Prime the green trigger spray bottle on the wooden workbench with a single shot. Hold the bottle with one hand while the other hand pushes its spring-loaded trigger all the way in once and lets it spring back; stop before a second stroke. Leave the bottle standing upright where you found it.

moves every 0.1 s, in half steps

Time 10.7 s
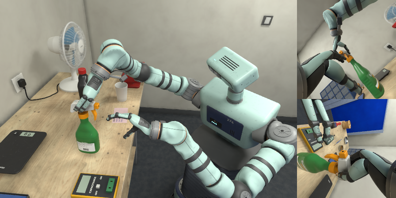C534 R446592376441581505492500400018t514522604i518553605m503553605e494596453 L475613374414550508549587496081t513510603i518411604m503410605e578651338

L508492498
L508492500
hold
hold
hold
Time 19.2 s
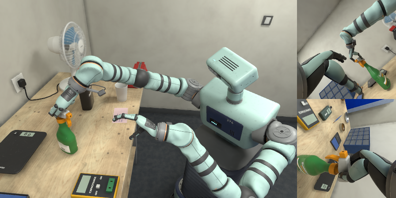C534 R421608385446581523461500408018t512522604i516553605m504553605e492602449 L480613373414550510550587494081t513510603i518411604m503410605e581652334

R506510501t502525491
R508500500
hold
hold
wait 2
Rt501524492i501484494
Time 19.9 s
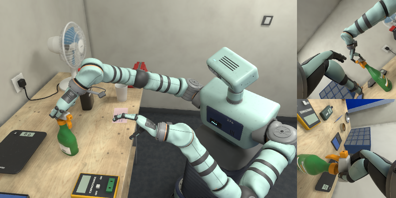C534 R421609385446581523461500408018t513522604i516553605m504553605e491604450 L481613373414550510550587494081t513510603i518411604m503410605e581652334

R506496501t500512497i501492498m500496499
Rt500499500i499500500m500501500
Ri499501500
Rt500499500i499502500m500502500
Rt500499500i500502500m500502500
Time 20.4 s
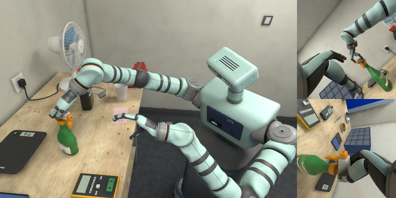C534 R421609385446581523461500408023t512519605i516555605m504554605e491604450 L481613374414550510550587494081t513510603i518411604m503410605e581652334

Rt500498500i500503500m500503500
Rt500493500i500509500m500509500
Ri501508500m500509500
hold
Rt500499500i501503500
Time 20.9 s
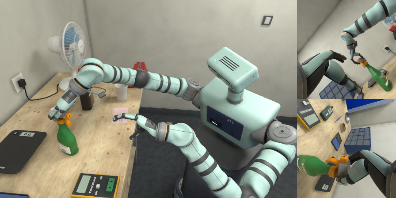C534 R421609385446581523461500408039t512513605i517564605m504564605e491604450 L481613373414550510550587494081t513510603i518411604m503410605e581652334

hold
Rt500502500i501500500
R510490500t500497500i501503500m500504500
R516480497t500501500i501500500m500501500
R523466493t500495500i500505500m500505500
R533456491t500499500i500501500m500502500
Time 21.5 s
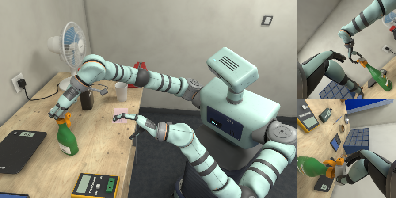C534 R424604384446581523461500408043t512512605i518567605m504568605e492601449 L481613373414550510550587494081t513510603i518411604m503410605e581652334

R542442487t500494500i500505500m500505500
R548426483498502500500t500497500i500502500m500503500
R547422481t501495500i500505500m500505500
R544430484t501496500
R535446490t500494500i500506500m500505500
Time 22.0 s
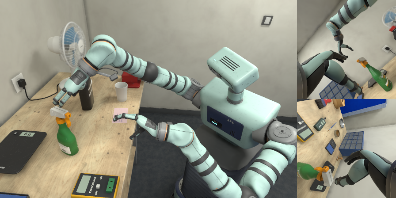C534 R435586379446581523461500408054t513506605i518572605m504573605e502590441 L481613373414550510549587494081t513510603i518411604m503410605e581652334

R523464495t500492500i500508500m500507500
R514480499 L502496502
Rm500504500
hold
hold
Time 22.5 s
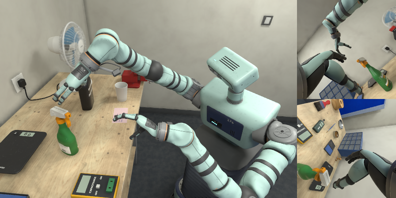C534 R437583378446581523461500408069t513498605i518580605m503580605e507587437 L481613373414550510550587494081t513510603i518411604m503410605e581652334

hold
hold
hold
hold
hold
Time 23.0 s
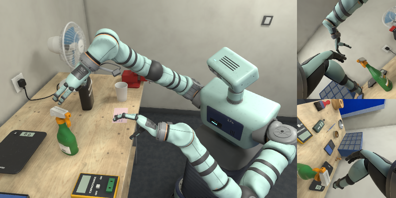C534 R437583378446581523461500408069t513498605i518580605m503580605e507587437 L481613373414550510550587494081t513510603i518411604m503410605e581652334

hold
hold
hold
hold
hold
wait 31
done
